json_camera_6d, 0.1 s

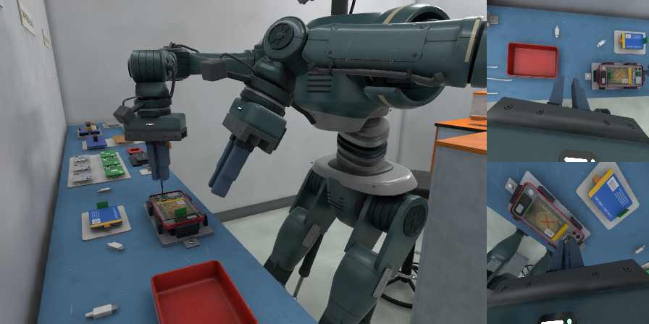R -169 24 654, 3 96 29, -99 -1 12, 9. L -34 31 451, -47 88 13, -25 -27 93, 16. Base. Camera 290, -2 -96 -28
{"right": {"position": [-0.169, 0.024, 0.654], "rotation": [-0.121, 0.288, -0.950, -0.992, -0.010, 0.124], "gripper": 0.009}, "left": {"position": [-0.034, 0.031, 0.451], "rotation": [-0.848, -0.400, -0.347, -0.252, -0.271, 0.929], "gripper": 0.016}, "base": [0.000, 0.000, 0.000]}

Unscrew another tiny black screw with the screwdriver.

{"right": {"position": [-0.169, 0.024, 0.654], "rotation": [-0.124, 0.288, -0.949, -0.992, -0.009, 0.127], "gripper": 0.000}, "left": {"position": [-0.034, 0.031, 0.451], "rotation": [-0.848, -0.400, -0.347, -0.252, -0.271, 0.929], "gripper": 0.016}, "base": [0.000, 0.000, 0.000]}
